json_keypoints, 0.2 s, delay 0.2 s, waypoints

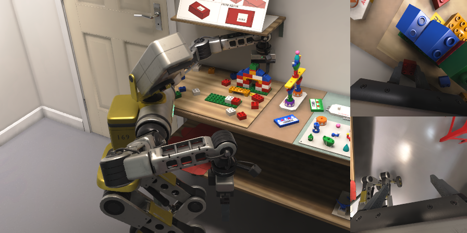R 291 -447 159, 0 0 -100, 0 -100 0, 110. L 495 509 53, 0 4 -100, -100 8 0, 31. Base. Camera 277 -1372 1074, -10 83 -55, 99 7 -8
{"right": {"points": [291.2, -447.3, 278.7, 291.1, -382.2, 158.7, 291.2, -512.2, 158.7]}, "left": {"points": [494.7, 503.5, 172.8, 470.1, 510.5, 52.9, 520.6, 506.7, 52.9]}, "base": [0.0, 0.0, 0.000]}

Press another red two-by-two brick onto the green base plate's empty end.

{"right": {"points": [291.2, -447.3, 278.9, 291.1, -382.3, 158.9, 291.2, -512.3, 158.9]}, "left": {"points": [408.0, 523.3, 182.4, 384.7, 525.0, 63.0, 422.4, 540.4, 62.8]}, "base": [-0.3, 0.1, 0.000]}
